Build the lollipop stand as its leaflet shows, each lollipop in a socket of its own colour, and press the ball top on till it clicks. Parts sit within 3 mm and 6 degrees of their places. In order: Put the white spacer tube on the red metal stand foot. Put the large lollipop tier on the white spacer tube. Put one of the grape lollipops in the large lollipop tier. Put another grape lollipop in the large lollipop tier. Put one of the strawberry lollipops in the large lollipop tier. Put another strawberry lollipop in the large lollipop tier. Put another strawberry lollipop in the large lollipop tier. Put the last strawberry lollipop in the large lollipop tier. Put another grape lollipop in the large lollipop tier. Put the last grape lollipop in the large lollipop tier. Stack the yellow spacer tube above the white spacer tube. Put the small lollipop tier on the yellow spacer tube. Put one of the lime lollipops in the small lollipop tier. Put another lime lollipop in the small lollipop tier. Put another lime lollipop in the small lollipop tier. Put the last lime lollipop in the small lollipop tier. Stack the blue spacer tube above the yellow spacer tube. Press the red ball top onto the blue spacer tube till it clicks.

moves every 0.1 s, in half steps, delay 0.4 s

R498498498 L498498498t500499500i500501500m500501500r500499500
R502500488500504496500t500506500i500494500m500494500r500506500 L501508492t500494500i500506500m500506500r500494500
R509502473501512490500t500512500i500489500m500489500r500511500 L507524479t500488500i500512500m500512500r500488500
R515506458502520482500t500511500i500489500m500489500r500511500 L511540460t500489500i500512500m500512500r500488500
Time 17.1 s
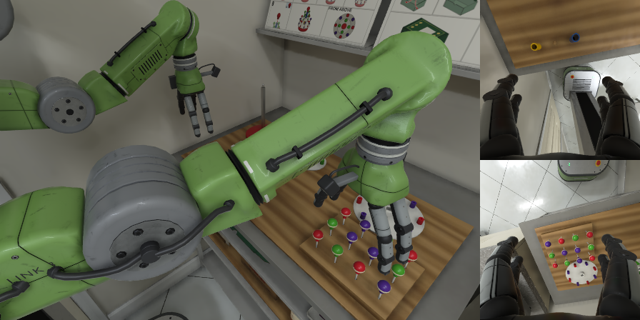C537 R544589320500600500457500590126t518426647i518574647m482574647r482426647e474543291 L463589421500600500543500410126t518574647i518426647m482426647r482574647e407552374

R520506447501524478500t500509499i500489499m500489499r500510499 L513554442t500491500i500511500m500511500r500489500
R523506441501526476500t500506500i500489500m500489500r500511500 L511562430t500494500i500511500m500511500r500489500
R525506440501526476500t500505500i500489500m500489500r500511500 L507564425t500495500i500511500m500511500r500489500
R523508443499526476500t500505500i500488500m500488500r500512500 L501560423t500495500i500511500m500511500r500489500
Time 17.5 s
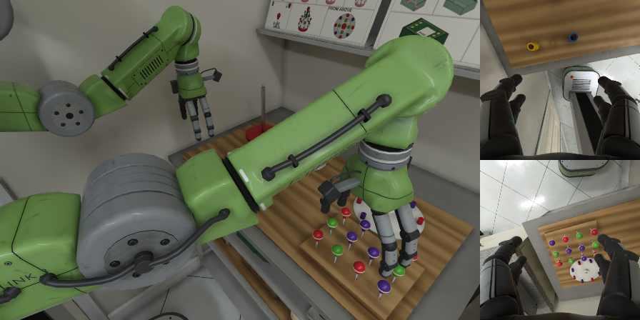C537 R545589317505600500463502593114t518435647i518565647m482565647r482435647e473545290 L465592418500600500543500409114t518565647i518435647m482435647r482565647e407554374

R523506443499526476500t500507500i500489500m500489500r500511500 L492556420t500493500i500511500m500511500r500489500
R523506443501528476500t500508500i500489500m500489500r500511500 L484550417t500492500i500511500m500511500r500489500
R523506443501528476500t500508500i500488500m500488500r500512500 L477544416t500491500i500512500m500512500r500488500
R523508443499526474500t500509500i500488500m500488500r500512500 L471540415t500491500i500512500m500512500r500488500
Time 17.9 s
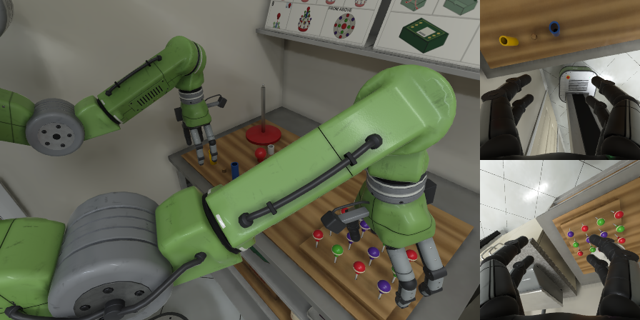C537 R551591305522597498481506598093t518443647i518552647m482552647r482448647e467553285 L467606403500600501543501409092t518556647i518448647m482448647r482552647e402562368

R525508442499526474500t500509500i500488500m500488500r500512500 L465534416t500491500i500512500m500512500r500488500
R523508443501526476500t500509500i500495500m500495500r500506500e478518489 L459530416t500492500i500512500m500512500r500488500e443504499
R523506445501526476500t500511500i500495500m500495500r500505500e487504494 L455524417t500490500i500506500m500506500r500494500e444504507
R524506447499526476500t500512500i500496500m500496500r500504500e489500495 L451520417t500488500i500506500m500506500r500494500e446500517
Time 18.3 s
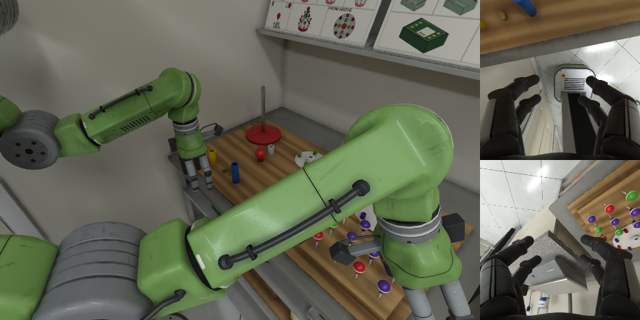C537 R557592292538592493503507600070t518453647i518538647m482538647r482461647e463559281 L463616385500600501543501409069t518547647i518462647m482462647r482538647e392566363

R522506451499524476500t500504499i500492498m500492498r500508498e490500497 L448516420t500488500i500504500m500504500r500496500e451500526
R517506458499520478500t500515496i500475492m500475492r500525492e487500496 L451512431t500496499i500508498m500508498r500492498e461506529
R510504469500516484500t500503500i500499500m500499500r500501500e490498497 L461506448t500486496i500524492m500524492r500476492e475504525
R506502481499510490500t500510498i500491498m500491498r500509498 L476502469t500498500i500502500m500502500r500498500
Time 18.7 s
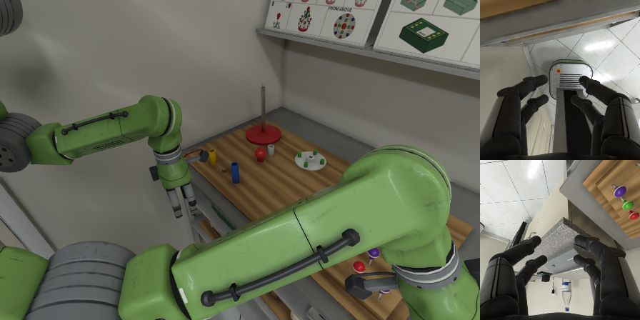C537 R563594280551584484523504597049t518465647i518530647m482530647r482470647e458563279 L455622367500600501542501409046t518535647i518473647m482473647r482527647e379566363

Rt500496502i500513504m500513504r500488504 L488500487t500489498i500509497m500509497r500491497
Ri500509502m500509502r500491502 Lt500503502i500488504m500488504r500512504
L500500498t500502501i500491502m500491502r500509502
hold
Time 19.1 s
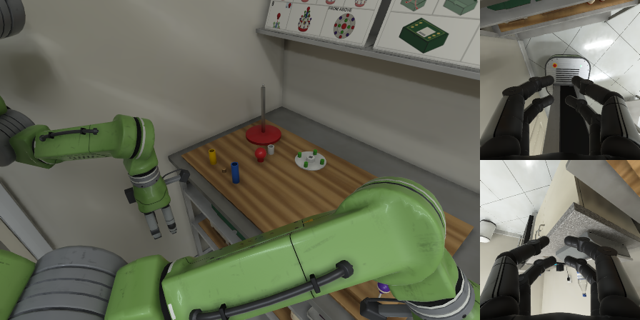C537 R567595271559577477537500593025t518476645i518517644m482517644r482483644e456563277 L446624354501600501542501409018t518522645i518488643m482488643r482512643e371567369

hold
hold
hold
R496498499 L498498500
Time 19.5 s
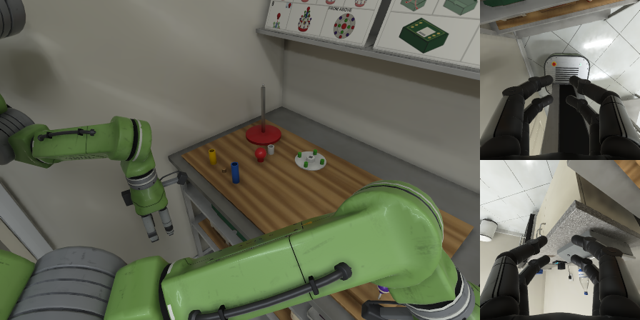C537 R568595271560576476538500593037t518473647i518526646m482526646r482474647e455564277 L445625353500600500542500409026t518522646i518480646m482480646r482520646e370567370

hold
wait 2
B500500502
B501500509
B503500519
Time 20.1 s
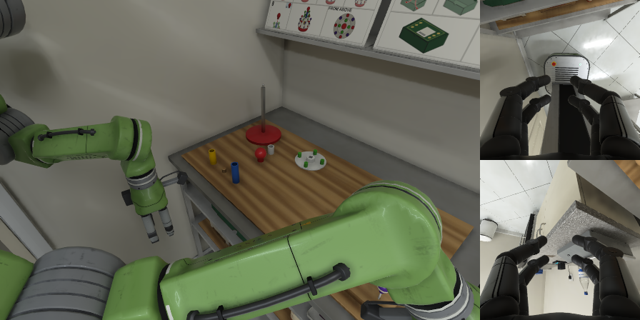C537 R567595271560576476538500593038t518473647i518527647m482527647r482473647e455564277 L445624353500600500542500409029t518523647i518478646m482478646r482522646e370566370

L498500500 B505501528
R500498502 B506501536
B507501545
B508502553
B509502560
